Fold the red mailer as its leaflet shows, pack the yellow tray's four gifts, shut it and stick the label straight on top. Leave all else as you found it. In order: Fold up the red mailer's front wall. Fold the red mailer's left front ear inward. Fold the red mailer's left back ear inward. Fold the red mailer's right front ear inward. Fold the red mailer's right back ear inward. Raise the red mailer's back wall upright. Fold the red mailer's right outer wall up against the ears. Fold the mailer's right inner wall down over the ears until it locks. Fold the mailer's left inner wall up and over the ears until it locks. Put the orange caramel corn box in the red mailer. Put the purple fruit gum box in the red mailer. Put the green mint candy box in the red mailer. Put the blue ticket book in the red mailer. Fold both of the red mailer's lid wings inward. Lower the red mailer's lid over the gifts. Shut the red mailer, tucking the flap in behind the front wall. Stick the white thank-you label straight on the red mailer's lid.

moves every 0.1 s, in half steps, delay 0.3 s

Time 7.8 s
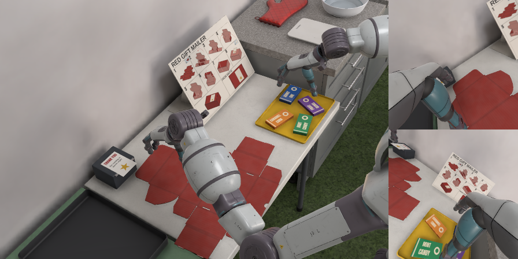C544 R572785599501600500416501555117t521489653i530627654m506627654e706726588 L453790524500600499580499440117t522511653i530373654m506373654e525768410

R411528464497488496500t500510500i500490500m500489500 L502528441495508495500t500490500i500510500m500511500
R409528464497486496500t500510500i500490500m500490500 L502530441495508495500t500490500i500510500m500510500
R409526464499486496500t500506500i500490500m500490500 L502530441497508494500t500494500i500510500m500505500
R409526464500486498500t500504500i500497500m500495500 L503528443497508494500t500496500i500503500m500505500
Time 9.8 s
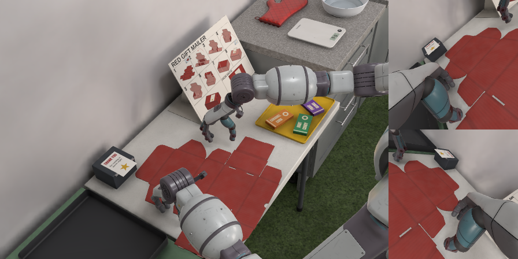C544 R500819571514599497403514522066t521515653i530601655m506601654e631758570 L454822489509599490568486428066t522485653i530399655m506399654e531772382

R500518500 L502520498
Re501498504 L502520498i500497500
hold
Li501496501
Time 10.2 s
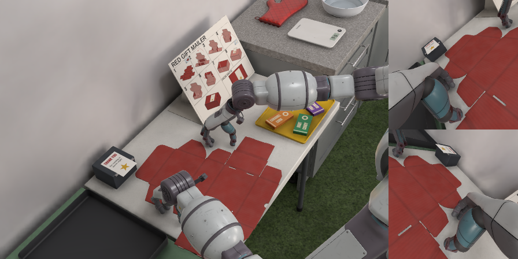C544 R500824571513599497403513522065t521515653i530601655m506601654e631759568 L454823490508599492568488428064t522485653i530401654m506399654e532772382

hold
R495508495 L503514508
R487506482i501502500 L509506521i501495501m499499501
R483504468499500496500 L517504532493502495500
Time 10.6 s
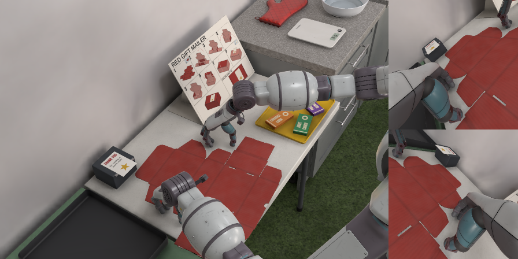C544 R500824571512599497403512522065t521515653i529600654m506601654e632758569 L454823490508599493568489428065t522485653i530401654m506399654e532772382

R486504462 L524504533i501494501
R502504473499502496500i501503501 L526504532495504497500
R525504494499506496500 L530506532498506498500i501496500
R553506516500510498500 L535506541498512498500m501500500
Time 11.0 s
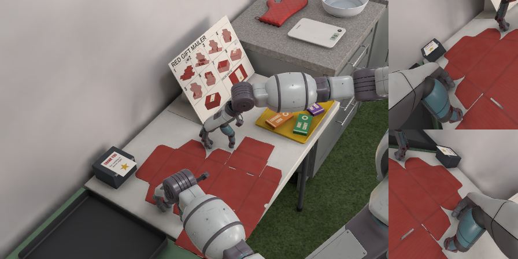C544 R498824567512599497403512522065t521515653i530600654m506601654e629760567 L456823493509599491568488428066t522485653i530399655m505398655e532773385

R578508532500514498500 L545506553498516498500
R585508535499516496500i500498500 L546506559498516498500i501499500
R572506533499514496500i499497500 L541506550498514498500i501500500
R548494520502512500500 L526494532498518498500
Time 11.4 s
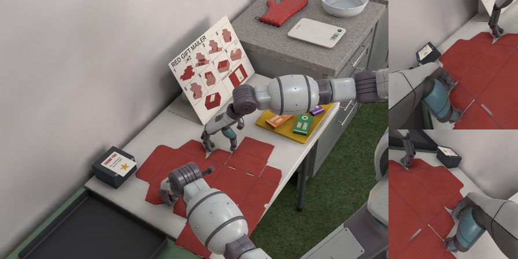C544 R501824565512599497404512525067t521515653i531604655m506601654e634761567 L460823499508599491566488425067t522485653i530396655m505398655e533774388

R526470508505510505500i499497500 L512474514500526498500i501500500
R518448489508508513500e542496509 L507456505504534499500i500501500
R532442470511510520500e563504502 L511452506506538499500i499502500
R554462447514512526500t500503500i500497500m500497500e587522486 L524468512506538499500t500496500i499503500m500504499
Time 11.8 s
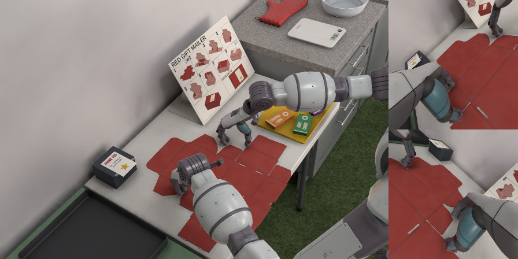C544 R515824571511599496407512534066t521515653i530602655m506601654e648762570 L468823508507599489557487419067t522485653i530397655m506398655e533775393

R572480429515514528500t500507500i500494500m500493500e602536467 L538482522506538499500t500495500i500505500m500506499
R578492420515512528500t500510500i500495500m500495500e606540454 L547494529506540499500i500505500
R580498418514512526500t500504500i500495500m500495500e604540442 L550500532504540499500t500496500i500505500m500505500
R579500416514512526500t500503500i500495500m500495500e602540432 L550502532504538499500t500496500i500505500
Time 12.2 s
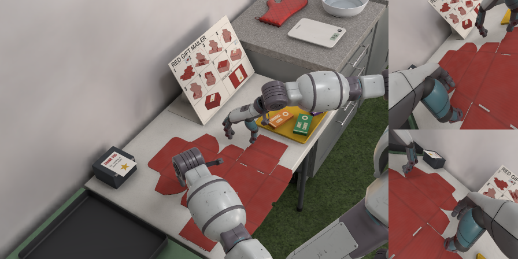C544 R522813564495600504410493542063t522516653i530599655m506599654e665765568 L471814510504600491533490406063t522484653i530399655m506400654e527770391

R581500416514514526500i500497499m500499500e601538425 L552502534506538499500t500498500i500502500m499500500
R579502412515514528500t501514498i500490498m500496499e597538413 L552502532506540499500t500487498i500509498m500504499
R574504409517514528500t500501500i500499500m500499500e591538402 L552502532506540499500t499499500i500501500m500501500
R562510407517510530500t500505499i500496500m500497500e582536393 L552502532504538499500t500494499i500505499m500503500
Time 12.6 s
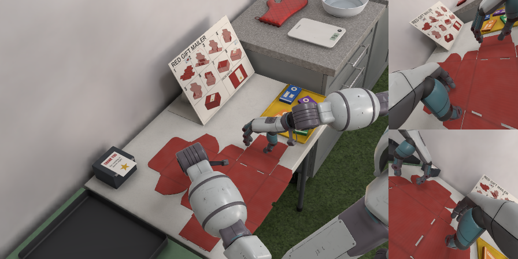C544 R537811549477596515417472548049t522523653i530592655m506592654e685773556 L481813517501600494506493400052t522479653i530405655m506406654e526769393

R546516407519506529500t499495501i500503501m500500501e570532393 L552504532504538499500t500505501i500497501m500499501
R529522404521502531500e552530394 L550508532506538499500
R517524404523500531500e534528399 L546512531506538499500
R511532405523500531500e521526407 L545526529504534497500
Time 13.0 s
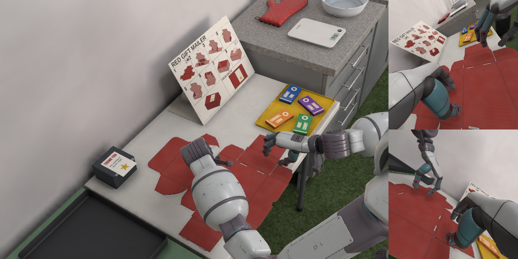C544 R549811532460587528429452550040t522529653i530588654m506590654e702779536 L492814523500600497479497402043t522473652i530410654m506408654e525769398

R505538410523500531500i500501500e505522422 L539532526502528498500
R502548427518500525500 L534538525500522498500
R501558455 L528538520500518500500
R501560482503498504500 L523536515500516500500
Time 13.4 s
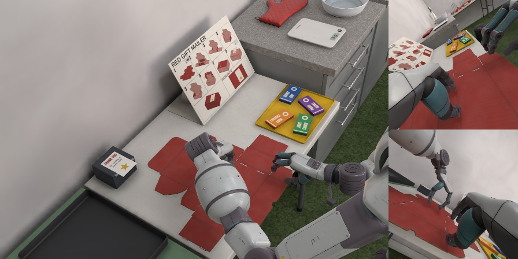C544 R552815514444572541441431542044t521526653i530590655m506591655e706785518 L501817530500600500455500411049t522477653i530407655m506407655e526769405

R501554494 L516528510500512500500
R500538498 L509518507500508500500
R500520500 Lt499499500i500498500
hold
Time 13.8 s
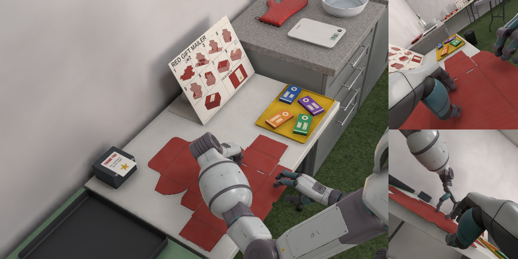C544 R552825506438564545448423537045t521525653i530591655m506591655e704786513 L507823533500600501444500417049t522477653i530408655m506407655e527769410

Lt499497500i500496500
Lt499496500
Li500496501m500499500
Lt499495500i501496501
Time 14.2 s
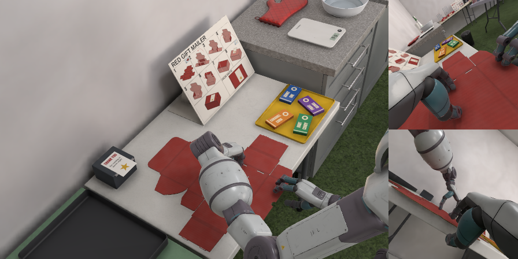C544 R552829506438564545447423537045t521525653i530591655m506591655e704787513 L507824534499600500442500419051t522480653i530409654m506407655e527769410

Lt499495499i501496501
R496498503 Lt499494499i501495501
hold
hold
Lt499495500
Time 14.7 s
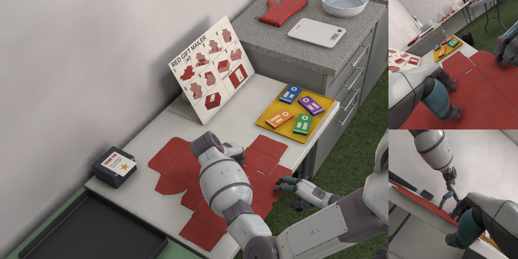C544 R552829506438564545447423537045t521525653i530591655m506591655e704787513 L507824534499600500442500419051t522480654i530408654m506407654e527769410

Li500495501
R494502503 Li500494501
R468502503
R444500505498500500500
R444492507
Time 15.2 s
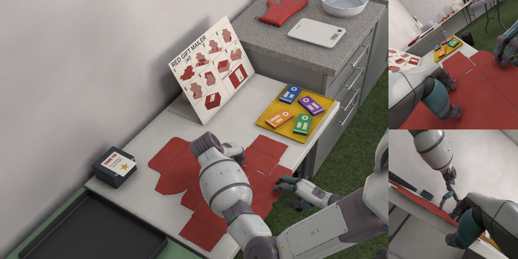C544 R552828506438564545447423537045t521525653i530591655m506591655e704787513 L507824534500600500442500419049t521477653i530408655m506407654e527769410

R465484512t500503500i500498500m500498500 Li501494500
R487472508500500500500t500506500i500494500m500495500 Li501494500
R497462505m500495500
R495454505t500504499i500498499m500499499e502498510
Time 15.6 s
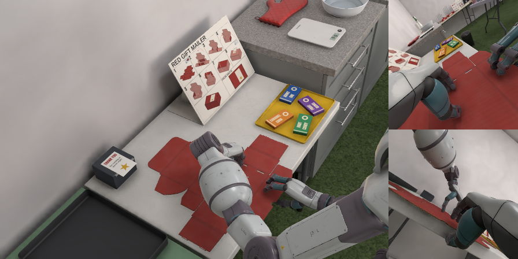C544 R543828507438564544447424537045t521525653i530591655m506590655e697789512 L507823534500600500442500419049t521477653i530408655m506407654e527769410

R487446510t501507498i500498499m500500499
R477440518t501511498i500496499m500498499 Li500496501
R467442524
R451448534498500498500t501511499i500496500 Lt500496499i500496501
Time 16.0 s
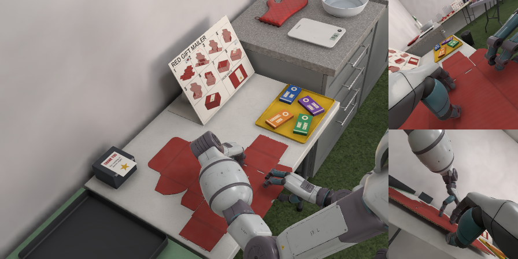C544 R542820508438564544448423537038t521527654i530585654m506586654e697789512 L507823534499600500442500419050t521477653i530406654m506407654e527769410

R440456542495500495500t501511498i500498500m500498500e450508518 Li500496501
R433474548495500493500t501512498i500497500m500498500e441508522
R433488548495500493500t500500501i500504501m500501501e439506522 L502520500t501498500
R440502542495500493500m500501501e446506517
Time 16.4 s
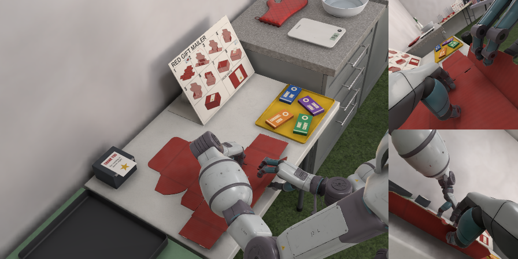C544 R534809513439566543446425538030t521532653i530580654m506584653e691790515 L507823534500600501442501419048t520476653i530406654m506407654e527769410

R449510537492500491500e452504516 Lt501500501
R462518529492500487500t500502499i500501500e462502514 Lt502500501i500497501
R473514521490500486500t500503499e466500514 Lt502501501
R489506510484500478500t501504499e472498515 Li500498500
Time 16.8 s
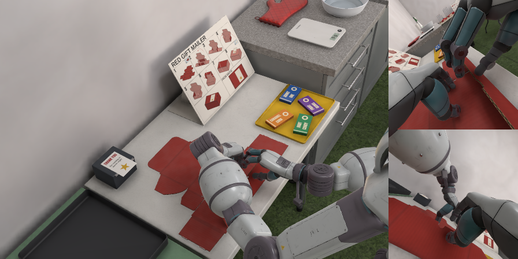C544 R524808521442570541443429541035t521529654i530584655m506584654e683791518 L507824534500600501442501419048t520475653i530406655m506407654e527769410

R504496497479500471500e476498516 Lt502502500
R522490486476500467500t501504499
R534496474476500467500 Lt502503500
R541516463476500465500 Lt503503500
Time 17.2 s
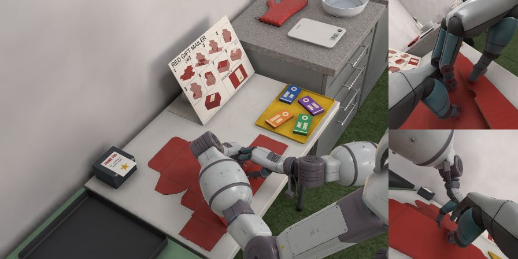C544 R521809523451580534435441547033t521531653i530584655m506584654e676791521 L507823534500600501442500419048t521475653i530406655m506407654e527769411

R534538460476500465500t500499500i500499500m500498500e483504495
R513550467476500465500t500498501i500495500m500495500 Lt503503501
R492550479476500465500
R481544485476500465500i500495500m500496500 Lt503503501i501498501
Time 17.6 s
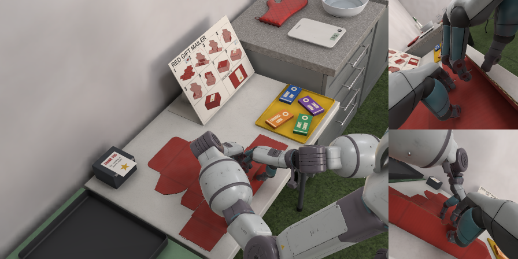C544 R528811517471593520424465554030t522534653i530584655m506584654e674791522 L507824534500600501442500419049t521476653i530407654m506407654e527769411

R480540487478500467500t500506499i500498499m500499499 Lt503504501
R487532492486500478500t501518496i500491497m500495498
R495524495t503529491i500484495m500492497 Li500498501
R500514500498500498500t504532487i499480493m500489496
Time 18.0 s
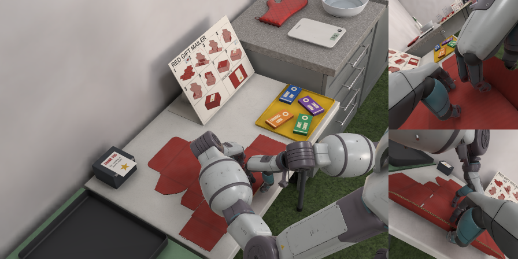C544 R528821512496600503419495558025t522533653i530578654m506578654e661792520 L507823534500600501442500419049t521476653i530407655m506407654e527770411

R498506502t503523491i499488496m500494498 Lt503505501
Rt502514495i500491497m500497500 Li500497500
Rt501507498i500495499m500500501
Rt502514495i500490496m500497499 Lt502504500
